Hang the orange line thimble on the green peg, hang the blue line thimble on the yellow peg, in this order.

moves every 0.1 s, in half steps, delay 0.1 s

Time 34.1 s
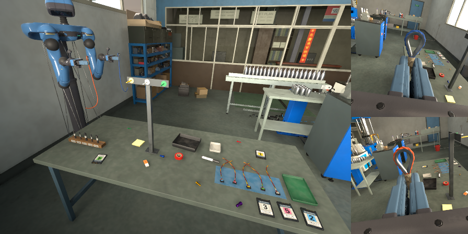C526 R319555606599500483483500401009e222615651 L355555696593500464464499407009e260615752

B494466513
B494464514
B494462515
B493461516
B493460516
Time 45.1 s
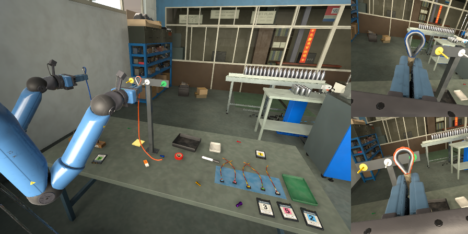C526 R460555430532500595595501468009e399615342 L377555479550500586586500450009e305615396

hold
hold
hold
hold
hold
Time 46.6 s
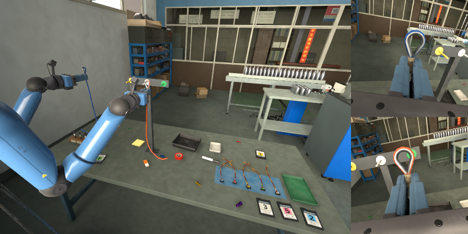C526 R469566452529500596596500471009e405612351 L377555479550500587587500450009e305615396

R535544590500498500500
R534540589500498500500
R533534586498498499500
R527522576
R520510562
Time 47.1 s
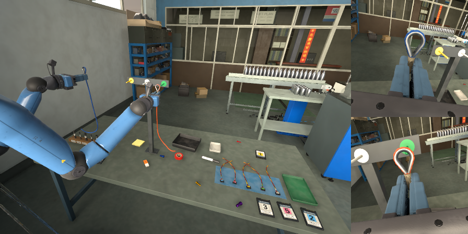C526 R478576476528500596596500472009e414606364 L377555479550500587587500450009e305615396

R515502550500500500500
R511498544
R511498539
R510500538
R508504533
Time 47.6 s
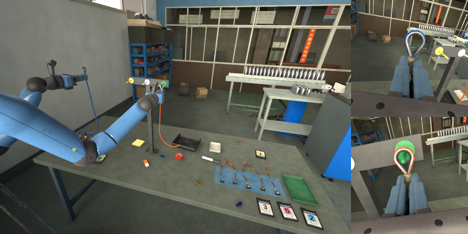C526 R482576489527500596596500473009e419601373 L377555479550500586586500450009e305615396

R507506526
R504502513
R501500503
hold
hold
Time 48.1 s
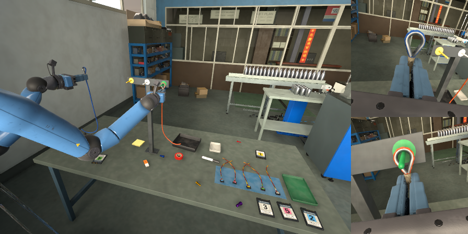C526 R483577493528500596596500472009e420599375 L377555479550500586586500450009e305615396

hold
R500498500500500500523
hold
hold
R500500500
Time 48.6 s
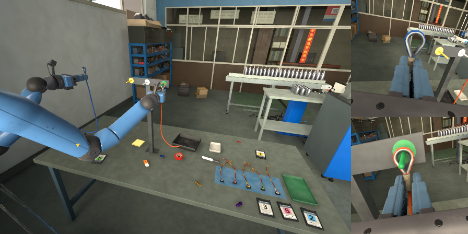C526 R483577493528500596596500472029e420599375 L377555479550500586586500450009e305615396

hold
hold
R499498497
R494498481
R489498461
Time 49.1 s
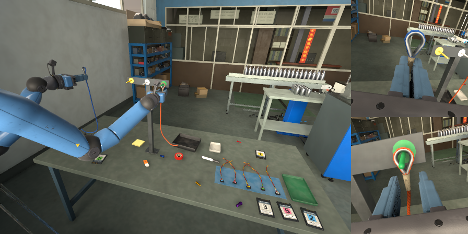C526 R483577491528500596596500472032e419600374 L377555479550500586586500450009e305615396

R484496438
R481490423
R477486417
R476482419
R481480432
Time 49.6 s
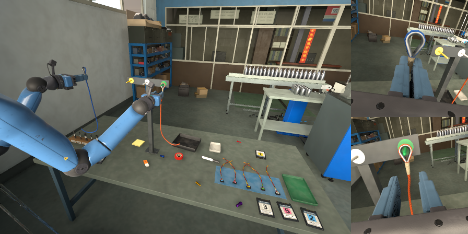C526 R477574471528500596596500472032e412608361 L377555479550500586586500450009e305615396

R486484448
R491490473
R497496492
hold
hold
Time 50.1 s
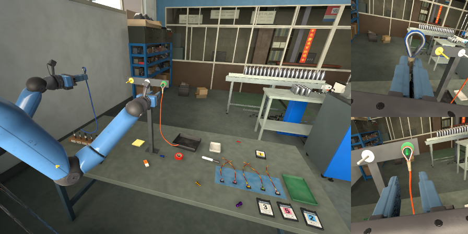C526 R475572464528500596596500472032e410610357 L377555479550500586586500450009e305615396

L517506502500498500500
L538516506500494500500
R500500500 L554522509500492500500
L565528513500490500500
L578534515500488500500
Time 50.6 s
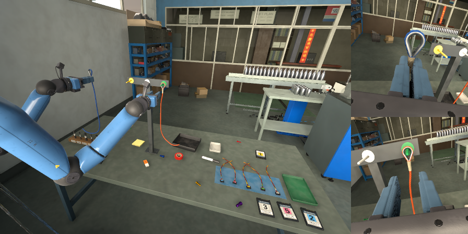C526 R475572464528500596596500472032e410610357 L388560481545500589589500455009e311613398

L584538516500488500500
L588538516500488500500
L587538515500488500500
L587538515500488500500
L583536517500488500500
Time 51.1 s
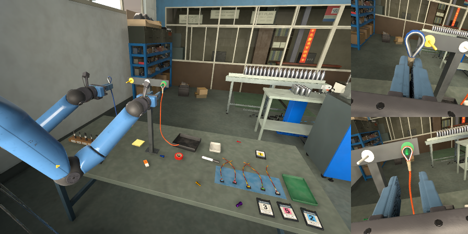C526 R475572464528500596596500472032e410610357 L412571486533500594594500467009e328608402

L574530526500488500500
L562524536500492500500
L542514541500496500500
L522506545
L511502541
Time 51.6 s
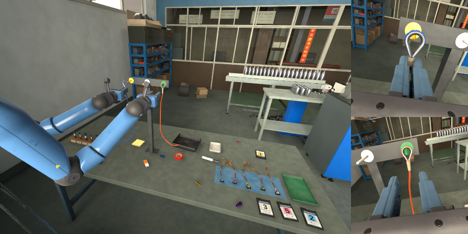C526 R475572464528500596596500472032e410610357 L427576496527499596596500473009e341600408

L507500539
L509500536
L510500534
L507504530
L505504525
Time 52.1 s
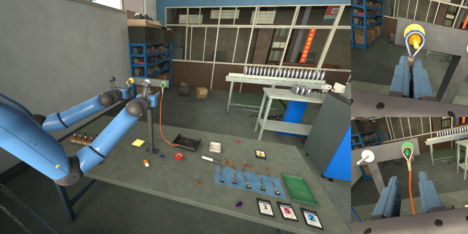C526 R475572464528500596596500472032e410610357 L430577506527499596596500473009e345596413

L502502514
hold
L499500497
hold
hold
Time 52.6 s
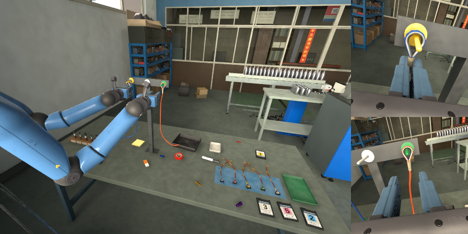C526 R475572464527500596596500473032e410610357 L430577507527499596596500473009e345595414

hold
L500500500500500500523
hold
hold
hold
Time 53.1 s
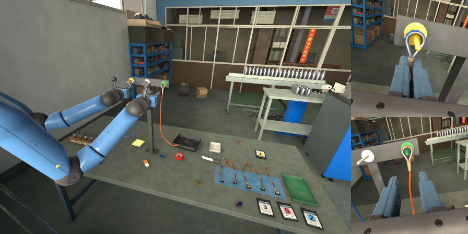C526 R475572464527500596596500473032e410610357 L430577507527500596596500473009e345595414

hold
hold
hold
hold
L497498492
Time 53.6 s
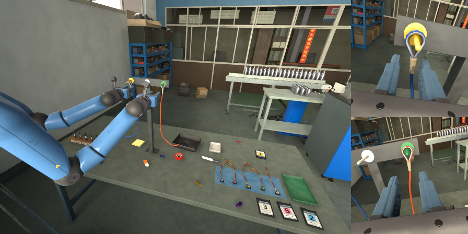C526 R475572464527500596596500473032e410610357 L430577507527500596596500473032e345595414

L492498471
L486496448
L480492429
L478488419
L477482417
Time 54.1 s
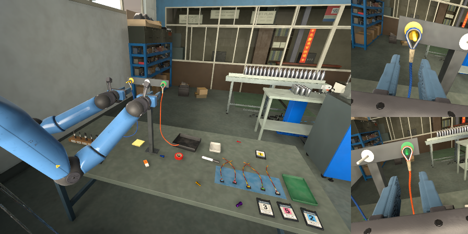C526 R475572464527500596596500473032e410610357 L426576492527500596596500473032e340601406

L480480425
L483482440
L489488461
L493494483
hold
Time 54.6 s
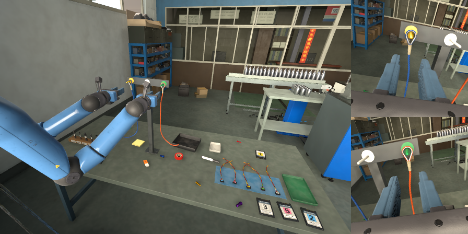C526 R475572464527500596596500473032e410610357 L422572478527500596596500473032e336604400

L500500500
hold
hold
hold
hold
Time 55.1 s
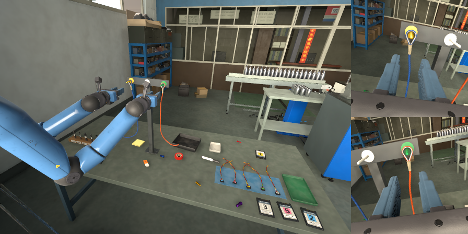C526 R475572464527500596596500473032e410610357 L422572478527500596596500473032e336604400

hold
hold
hold
hold
hold
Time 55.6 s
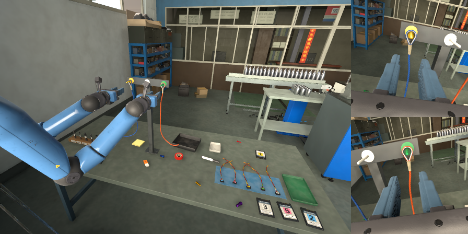C526 R475572464527500596596500473032e410610357 L422572478527500596596500473032e336604400

hold
hold
hold
hold
hold
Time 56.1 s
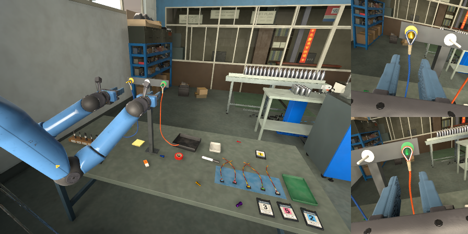C526 R475572464527500596596500473032e410610357 L422572478527500596596500473032e336604400

done
